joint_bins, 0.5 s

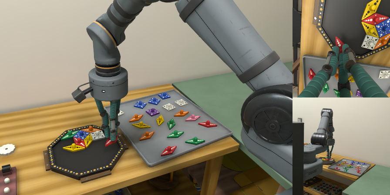R joints -6 -21 43 93 -14 52 45, 578 201 67, -1 -1 -100, 53 85 -1, 11. Torso joints 762. Base. Camera -10 365 535, 79 -37 -49, -41 -91 3

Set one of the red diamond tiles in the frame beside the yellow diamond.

91 142 166 55 114 171 169 16 128 128 128 128
